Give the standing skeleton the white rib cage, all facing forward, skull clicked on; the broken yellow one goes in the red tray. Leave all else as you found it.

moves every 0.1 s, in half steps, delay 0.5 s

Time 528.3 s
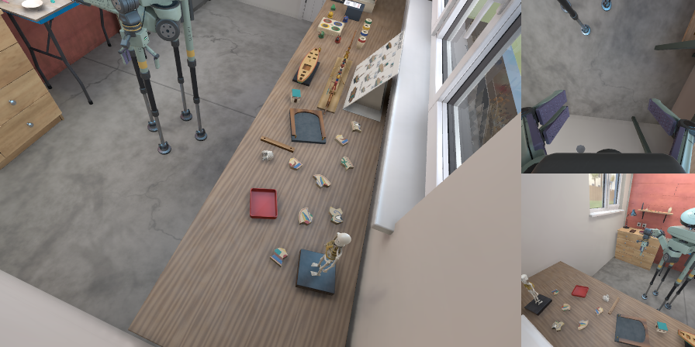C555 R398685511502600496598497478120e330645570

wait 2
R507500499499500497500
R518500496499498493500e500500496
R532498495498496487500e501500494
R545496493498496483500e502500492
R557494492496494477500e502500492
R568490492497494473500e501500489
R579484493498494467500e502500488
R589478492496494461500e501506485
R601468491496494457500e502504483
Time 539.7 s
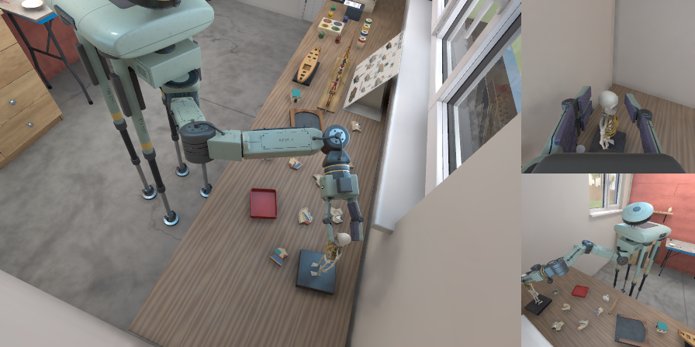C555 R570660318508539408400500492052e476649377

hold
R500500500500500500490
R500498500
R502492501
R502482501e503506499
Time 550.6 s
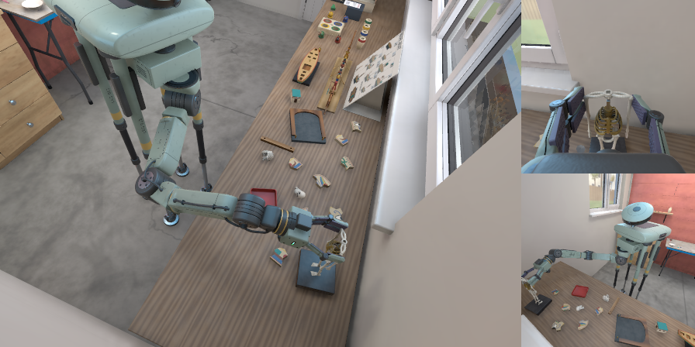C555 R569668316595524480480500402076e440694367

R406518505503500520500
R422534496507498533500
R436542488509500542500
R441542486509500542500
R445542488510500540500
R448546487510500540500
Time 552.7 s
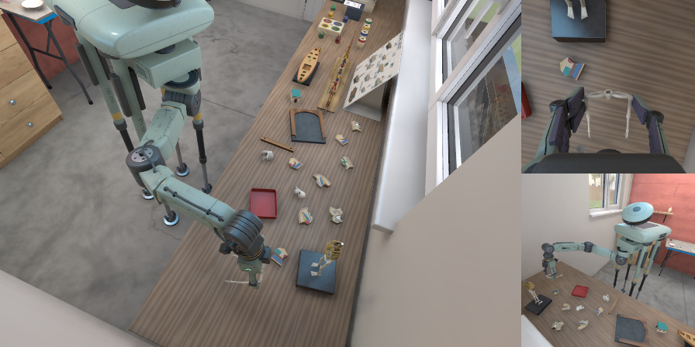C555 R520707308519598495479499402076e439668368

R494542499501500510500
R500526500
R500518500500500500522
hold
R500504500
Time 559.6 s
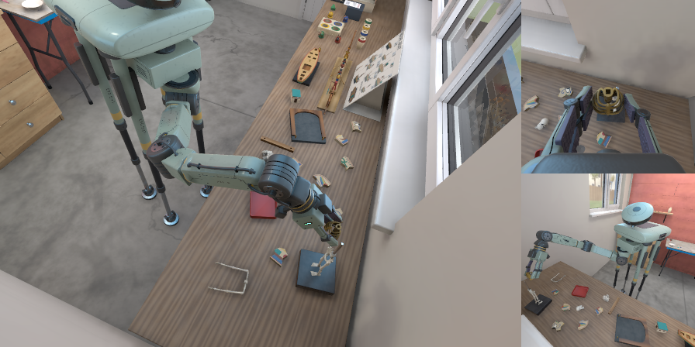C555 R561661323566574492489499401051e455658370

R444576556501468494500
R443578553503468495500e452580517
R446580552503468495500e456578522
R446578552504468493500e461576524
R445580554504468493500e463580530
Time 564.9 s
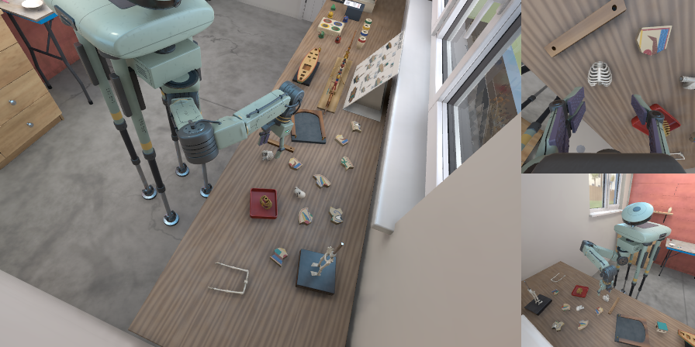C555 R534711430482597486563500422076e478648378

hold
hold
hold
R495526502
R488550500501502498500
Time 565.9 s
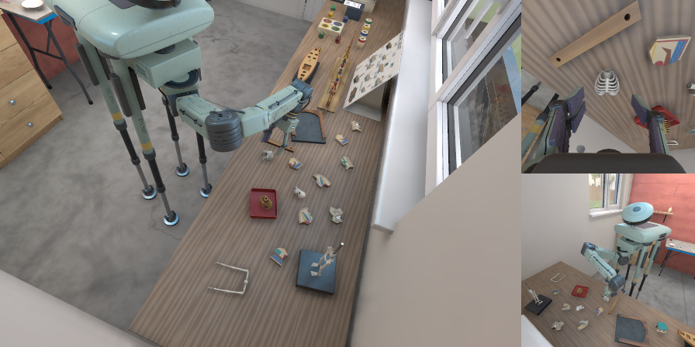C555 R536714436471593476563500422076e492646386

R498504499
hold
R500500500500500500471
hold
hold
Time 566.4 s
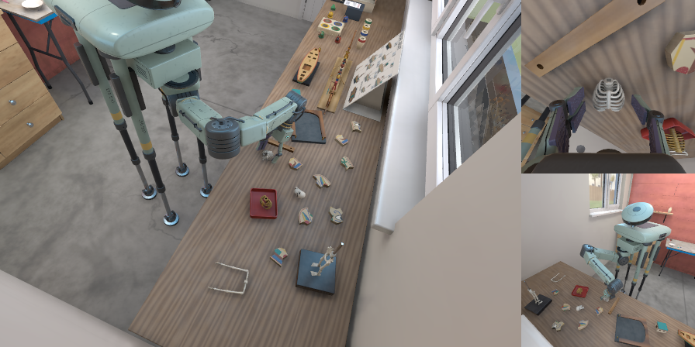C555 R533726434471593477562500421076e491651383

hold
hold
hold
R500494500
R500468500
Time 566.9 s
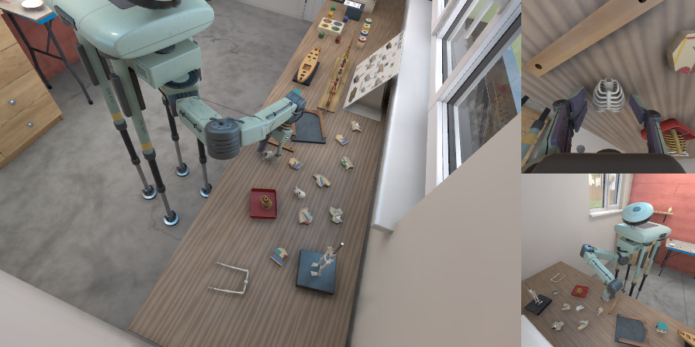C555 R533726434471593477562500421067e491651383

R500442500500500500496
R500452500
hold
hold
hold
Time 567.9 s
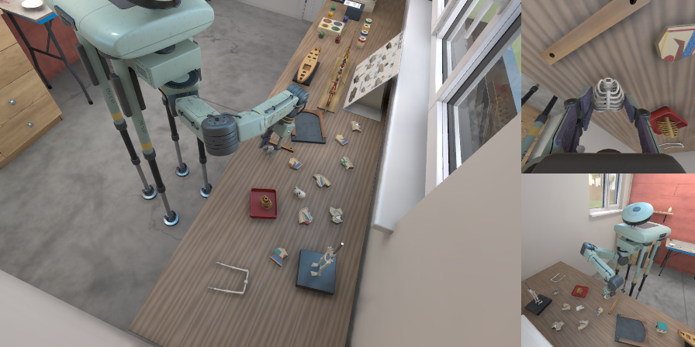C555 R533717434471593477562500421050e489648383

R523484396519518469500e387530456
R525478400515518469500e395528467
R523472403513520468500
R522466407512520466500
R522462407512518466500
R522456407511518467500e429528493
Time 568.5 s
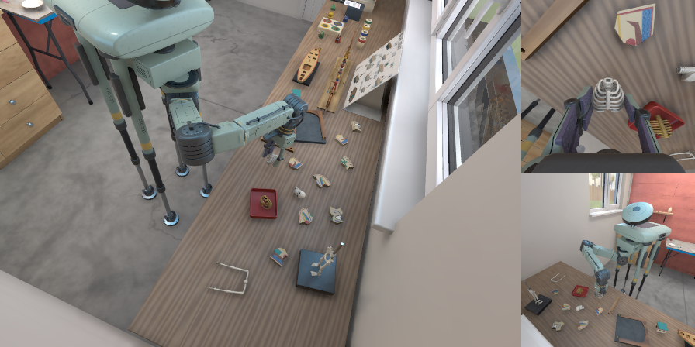C555 R536715418485598491553500415050e473650375

R521452409511520467500e440524497
R521448409510520465500e442528498
R521448411510518465500e455530498
R521446411509518466500
R520444413508520465500
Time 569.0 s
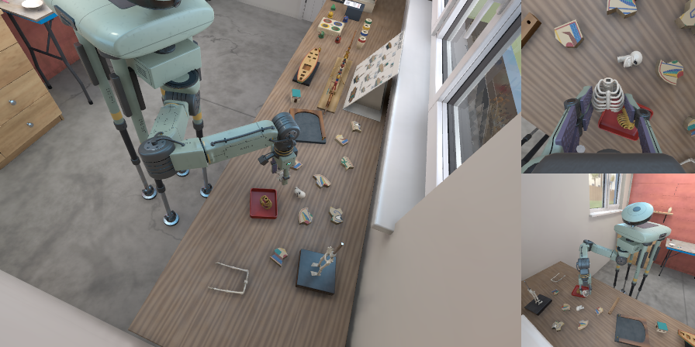C555 R543707393514599504538498407050e449659369

R519444415506520464500
R520442413504520463500e479524500
R521442411501520464500e484520500
R521442411501520464500e491520500
R520440410500520463500e494522499
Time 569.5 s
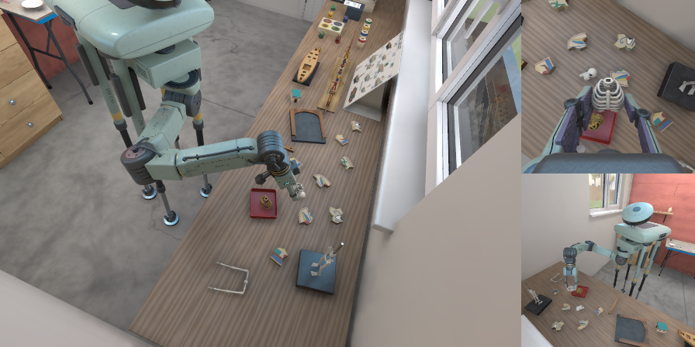C555 R548694371541591508522499403050e436666368

R520440410500520463500e502524496
R520440410497520464500e501524498
R520444413494520465500e505524498
R522442410493520462500e514522496
R527446414494518465500e521518495
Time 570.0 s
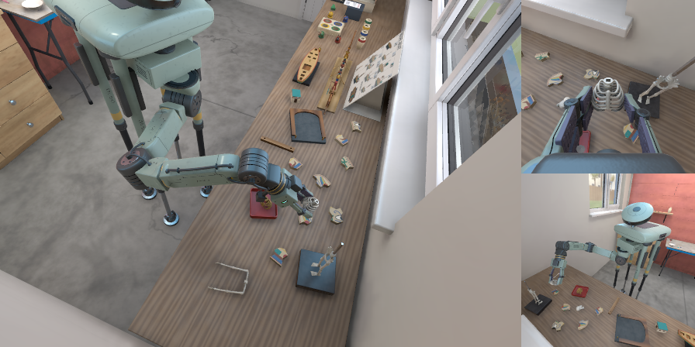C555 R554678346571571501503499400050e432672368

R535474440495514477500
R544502465498508487500
R537512486
R518508496
hold
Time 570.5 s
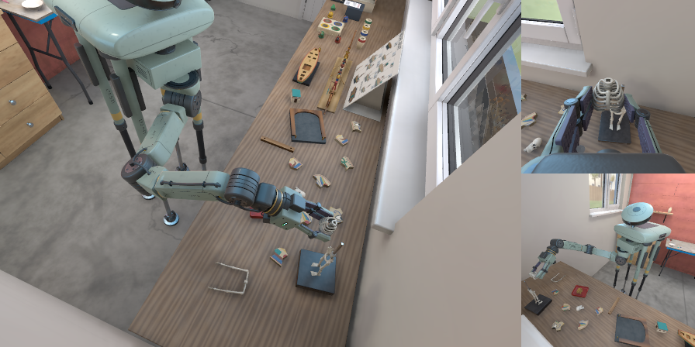C555 R559664325587548488487499401050e434678367

hold
R502500501
R502500501
hold
hold
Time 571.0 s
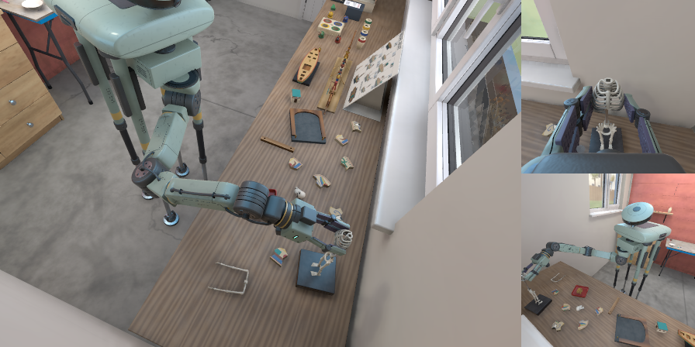C555 R566661315591537481480499402050e441680366

hold
R501502503
R501506503498500499500
R501508503
R500508500
R502506496
R503504495
R497502496
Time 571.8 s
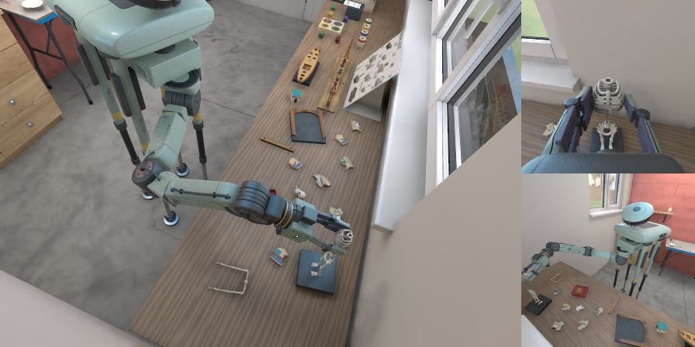C555 R567662316591537481480499402050e441680366

R494504499
R495502504
R499502506
R504500505
R508500502
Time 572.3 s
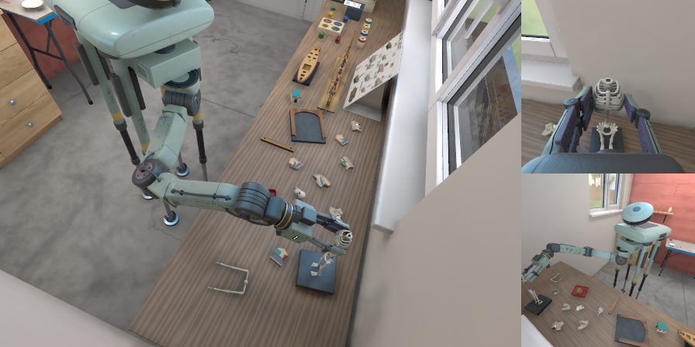C555 R567663316591537481480498402050e441682366

R504502500
R500504500
hold
hold
hold
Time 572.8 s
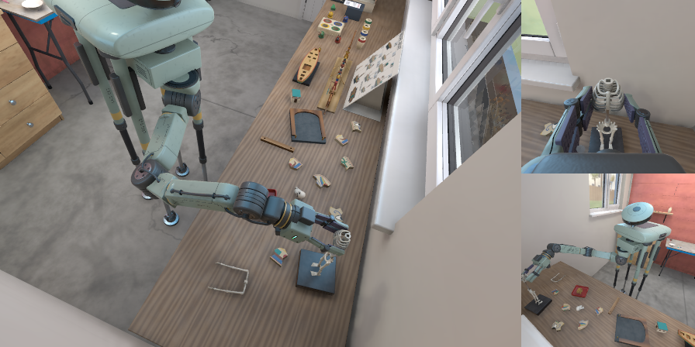C555 R567664316591536480480498402050e440682366

R502516501502500505500
R502532501502500508500e495498502
R500544500
R500548500
R500550500
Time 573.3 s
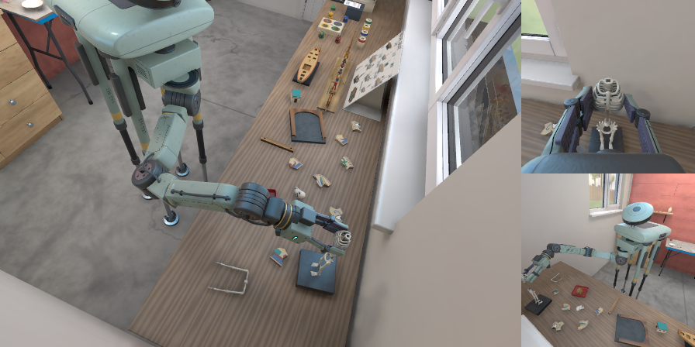C555 R567664316591537481480498402050e440683366

R500548500
R500538500
R500526500500500500525
R500512500
hold
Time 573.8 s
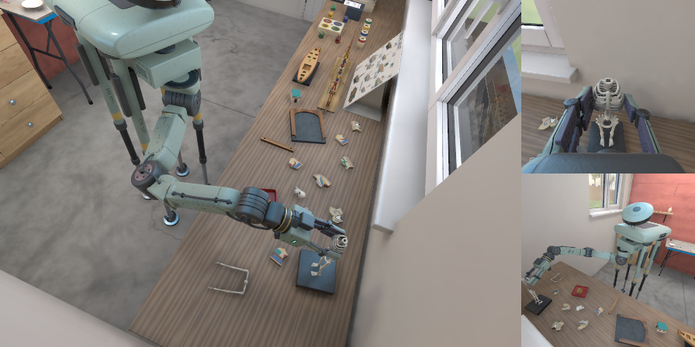C555 R567672316590540481480498402050e439685367

hold
hold
hold
hold
hold
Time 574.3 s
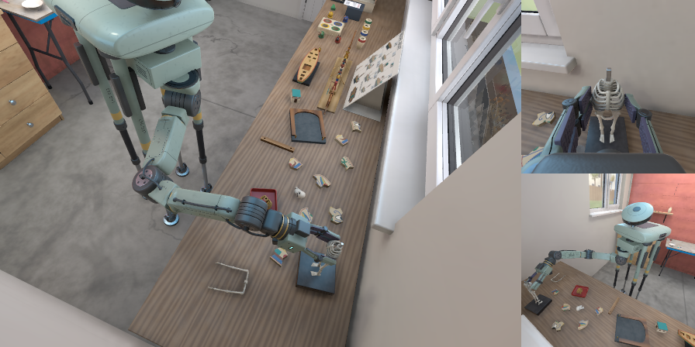C555 R567681316590540481480499402054e438691367

R457486508500500504500e461482504
R415478513501500510523
R406492505505502521500
R431522496509500534500
R447538489510500540500
R450540486509500542500
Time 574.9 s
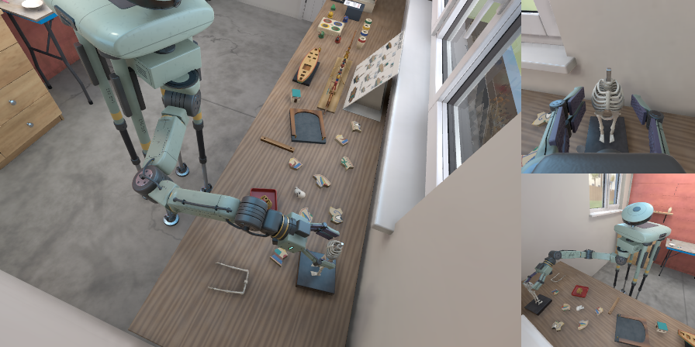C555 R567681316590540481480499402075e438691367

R452542487509500542500e512448500
R455542487509500542500
R455540487510500540500
R455540487509500542500
R455542487509500542500
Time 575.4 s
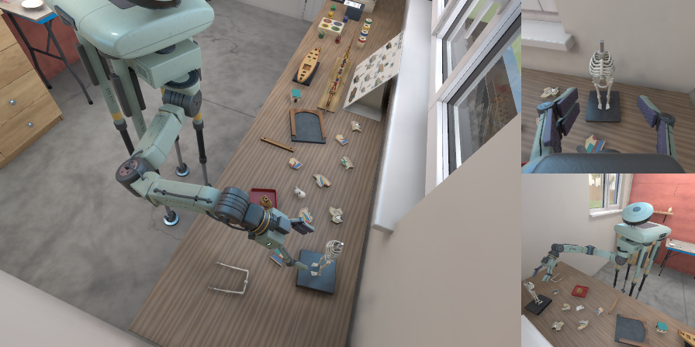C555 R549682316579559483480498402098e428682368

R455542487509502542500
R455542487509502542500
R457538488507500541500e548472499
R455538487507500541500e550476500
R455538487508500539500e552484501
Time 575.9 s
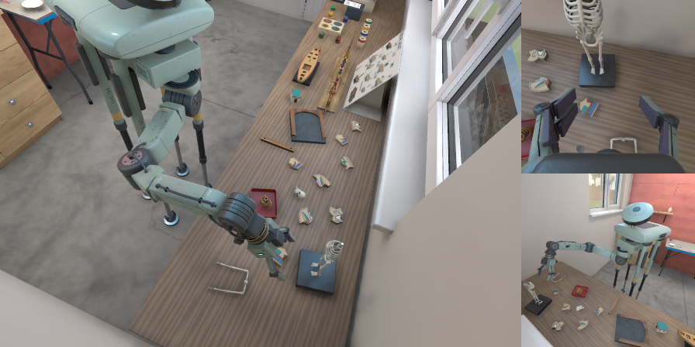C555 R538692313556582488481499402098e434671368

R453540486508502539500
R455538487508502539500
R465530490507500533500
R474522493504500525500
R484514496501500514500
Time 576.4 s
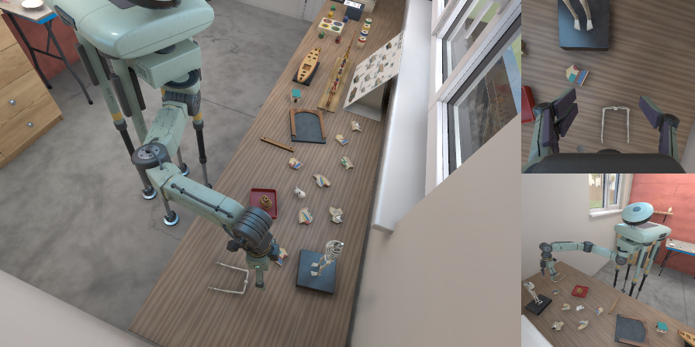C555 R526702309523597495481499402098e445665368

R492508498501500507500
R498502499501500503500
hold
hold
hold
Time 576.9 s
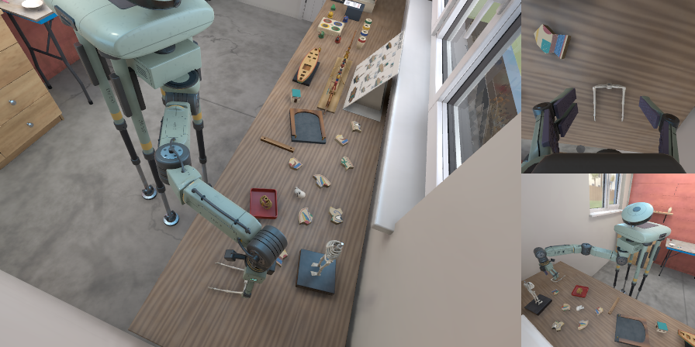C555 R515712306489599502480500402098e458664368

hold
R496528503
R494556503
R490566501501500498500
R493552501e480520496
R495540502
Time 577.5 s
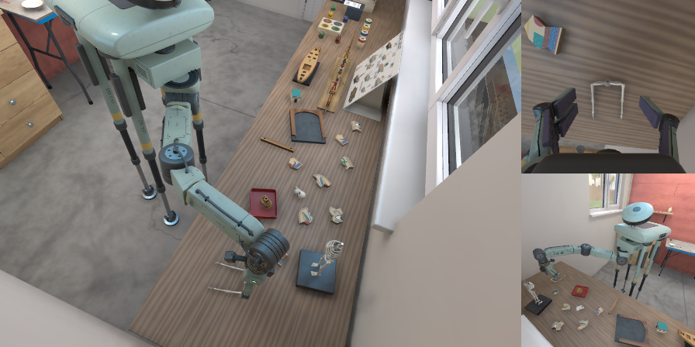C555 R513713306486599503480500402098e460665368

R496530503
R497518501
hold
hold
R500498500498500499474
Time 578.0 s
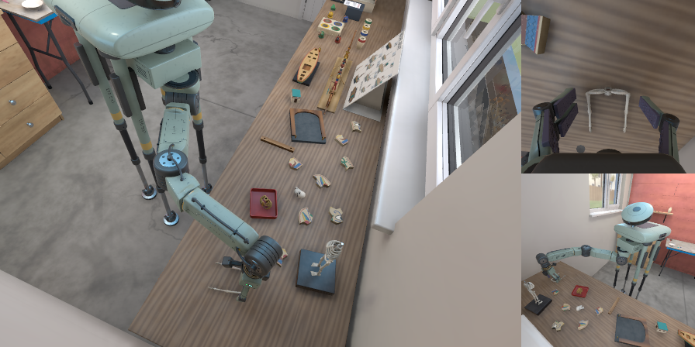C555 R512725306487599503481500402098e455670367

hold
R500498500500500500500
hold
hold
hold
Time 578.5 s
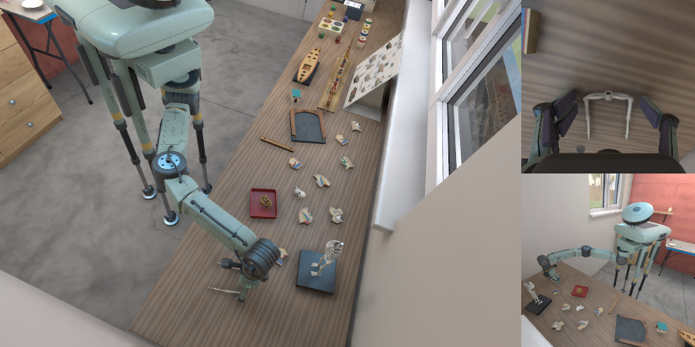C555 R511728306487599503480500402098e454672367

R500500500500500500493
hold
R500496500
R500468500
R500442500
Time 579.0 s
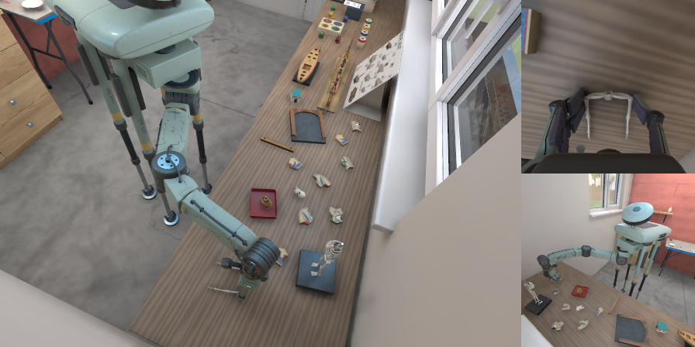C555 R511728306487599502480500402076e454672367

R500452500
hold
R500500500
hold
hold
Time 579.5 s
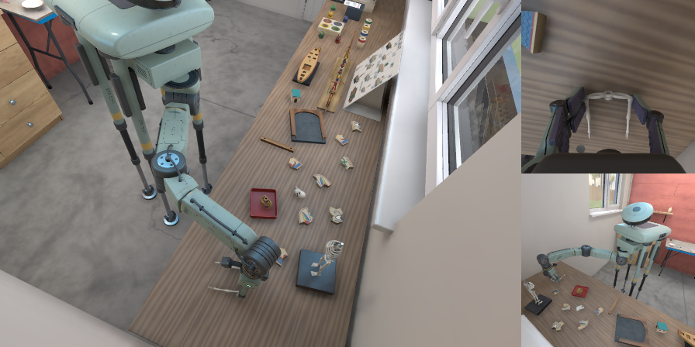C555 R511726306487599502480500402075e454671367

hold
R515482506497500485500
R529464514493500471500e448488499
R536452518492500464500e437488502
R539454517493500462500e444496501
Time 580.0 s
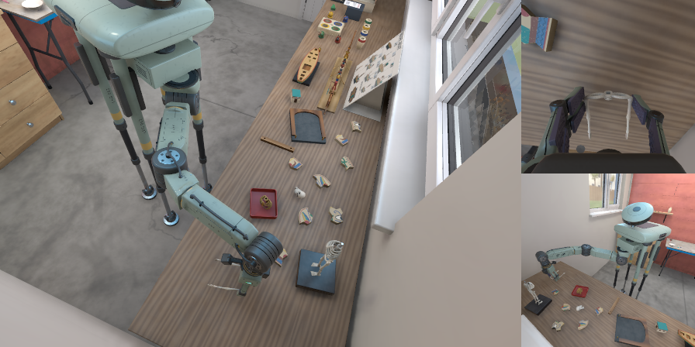C555 R511719306487599502480500402075e455668367

R540456515494500460500e446504502
R539454512493500462500
R537452511493500462500
R540454511493500462500
R541454509493500462500
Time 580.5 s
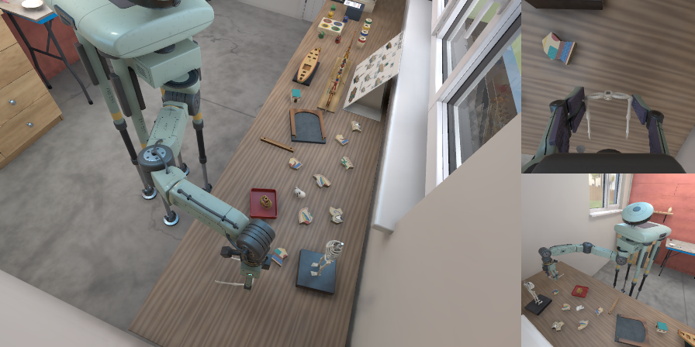C555 R517712309506600498480499402075e447666367

R541454509493500462500
R541452509492500461500e469522503
R539454508492500464500
R539454508492500464500
R539454508493500462500
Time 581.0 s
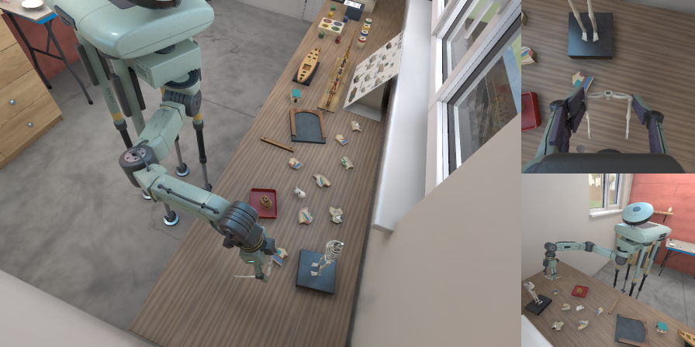C555 R526701312536593493480500402075e434669368

R540452506492500461500
R540452506491500463500
R541454509492500464500e495536502
R541454509493500462500e496540503
R539452508493500462500e498542504
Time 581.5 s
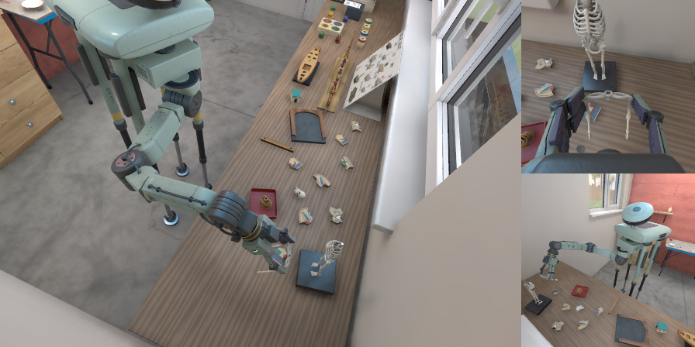C555 R538688314567573486480500402075e428675369

R542452507492500464500
R553458504493500467500
R564464499493500471500
R573482492494500481500
R569494487e553492490
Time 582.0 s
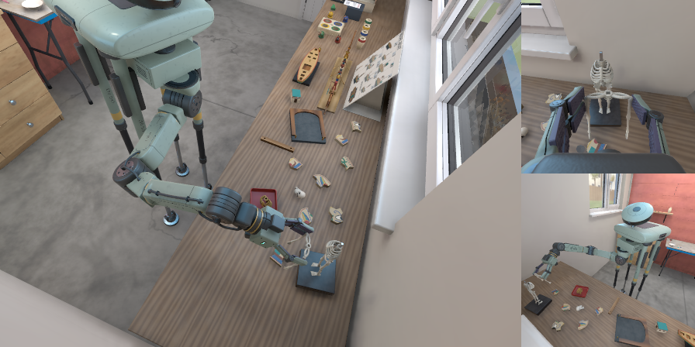C555 R549675316587546482480501402075e426685369

R546500491
R521500495
hold
hold
hold
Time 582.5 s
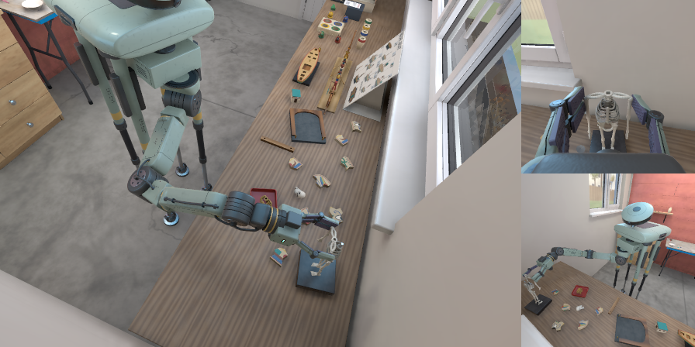C555 R562667317595524481480501402075e434693368

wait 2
R502506501501502498500
R503512504
R501514503
R500510500
R502506496
R505504496502500501500
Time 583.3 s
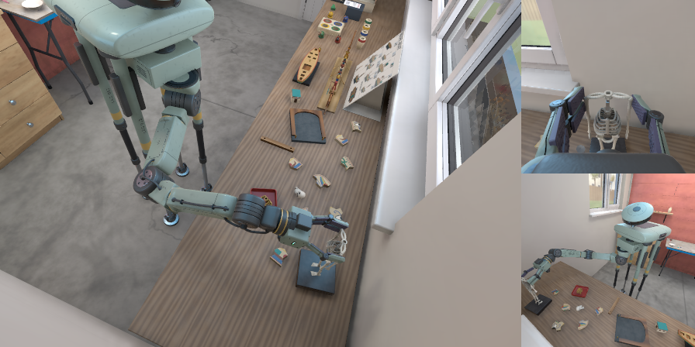C555 R569667315595524481480501402075e439691367

R499504497
R494504499
R496504503
R499500506
R504500505
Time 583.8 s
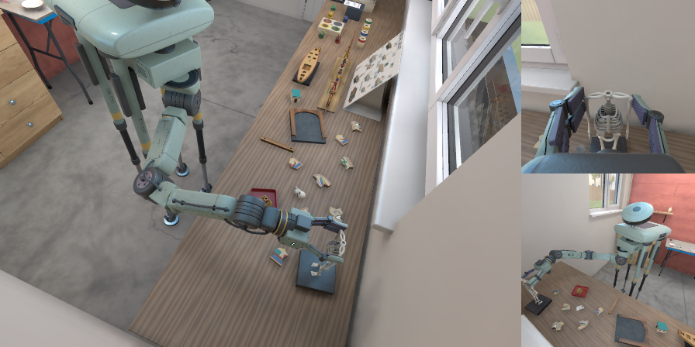C555 R569669316595523480479501402075e439693367

R508500502
R504502500
R500504500
hold
hold
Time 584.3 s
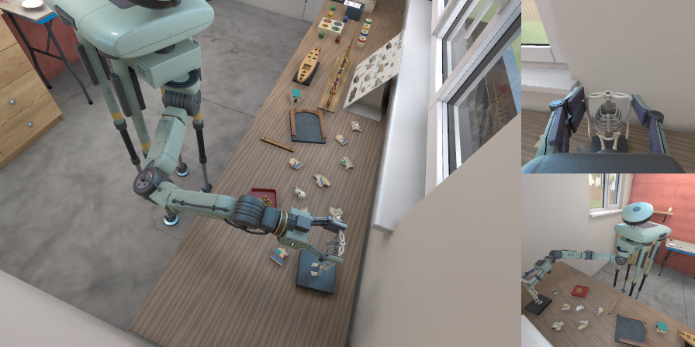C555 R569670316595523480479502402075e438694367

hold
R500506500
R500510500
R500514500
R500512500
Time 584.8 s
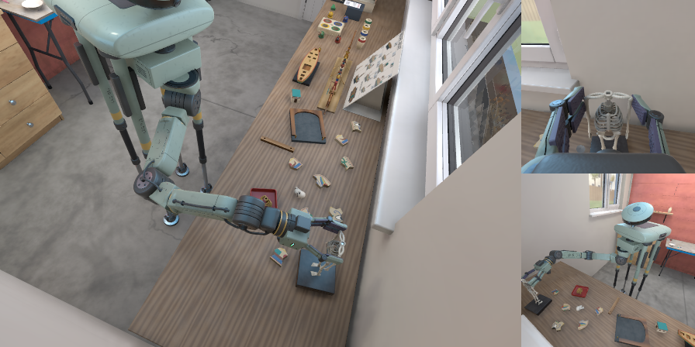C555 R569670316595523480479502402075e439694368

R500512500
R500508500500502500522
hold
R500502500500500500500
hold
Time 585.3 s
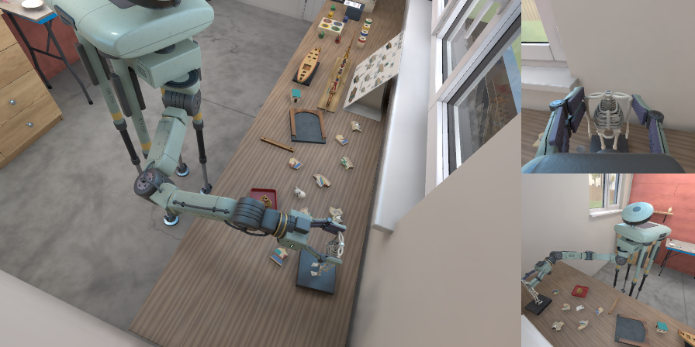C555 R569672316595523480479502402075e438695368

hold
hold
hold
hold
R460494515501502503500e459492505
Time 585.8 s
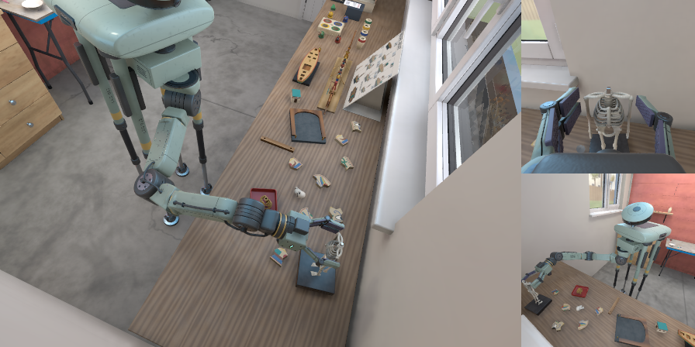C555 R569674316595523479478502402090e438696368

R426490528502504508500e425486511
R436502538504508518500e431468510
R473524545505512528500
R500542546509516534500
R506540542509518534500
R509540542509516533500
R510542544511516534500e528434495
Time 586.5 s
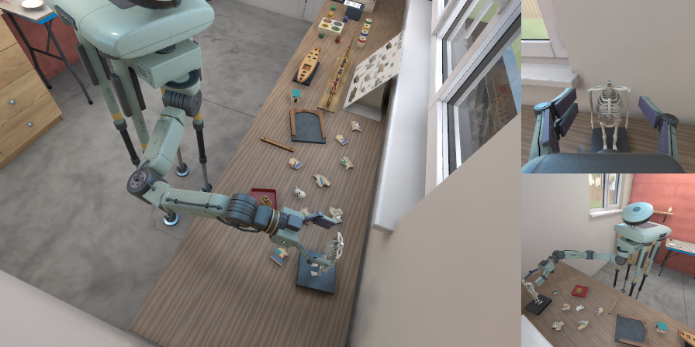C555 R561673318594526478477502403098e430695369

R508542543511516534500
R508538543512516532500
R508540543514516533500
R508540543515518531500
R508540543518518530500
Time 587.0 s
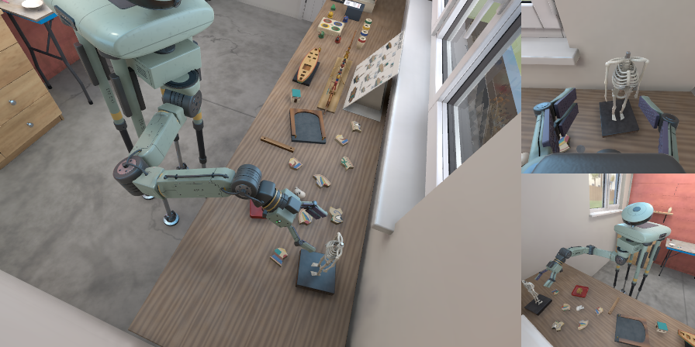C555 R559681329580551469464500407098e427681369

R510538544520516529500e561464501
R510538544520516529500
R509536546519516528500
R509536546520516529500
R509534546520516529500
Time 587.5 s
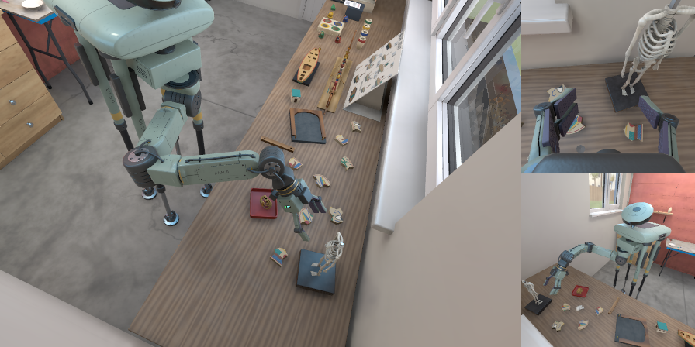C555 R561692341557575465450498413098e438668368

R509532546520516527500
R509532546520516527500
R511528547521516528500e571498516
R511526551521516528500e574500518
R511522551520516527500e569504520
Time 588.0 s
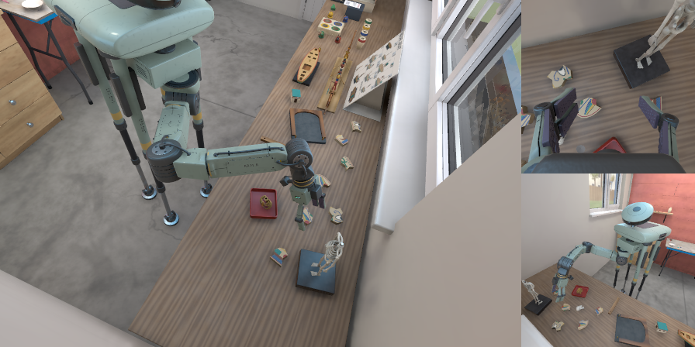C555 R563701351533590472440498420098e455661369

R510518553521516528460
R511510554522516526460
R512504557525516525460e566500529
R512500557524516522463e556490531
R513496555523516520500e552488531
